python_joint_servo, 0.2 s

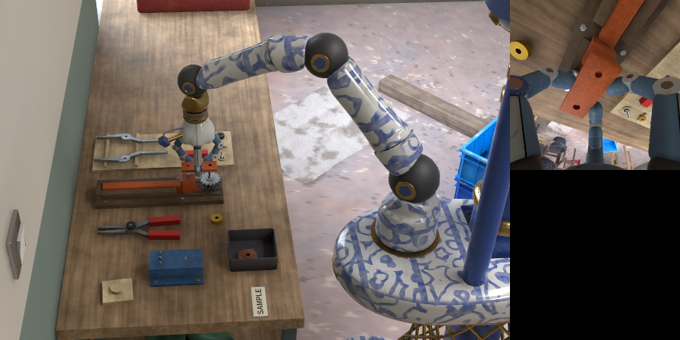R joints 35 37 13 82 -9 63 71, 534 -231 79, -2 1 -100, -1 -100 -1, 35, tips 0 -33 133, 18 12 130, -20 12 131. Torso joints 503. Base. Camera 545 1408 1375, -7 -78 -62, -100 8 1
arm.servo_j([0.602, 0.647, 0.226, 1.431, -0.151, 1.099, 1.233])
arm.gripper.move(0.035)
arm.move_thumb(0.000, -0.033, 0.133)
arm.move_index(0.018, 0.012, 0.130)
arm.move_middle(-0.020, 0.012, 0.131)
torso.move(0.503)
base.move(0.000, 0.000, 0.000)

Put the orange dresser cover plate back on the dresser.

arm.servo_j([0.604, 0.668, 0.232, 1.425, -0.164, 1.097, 1.249])
arm.gripper.move(0.020)
arm.move_thumb(0.000, -0.022, 0.128)
arm.move_index(0.015, 0.003, 0.127)
arm.move_middle(-0.021, 0.006, 0.130)
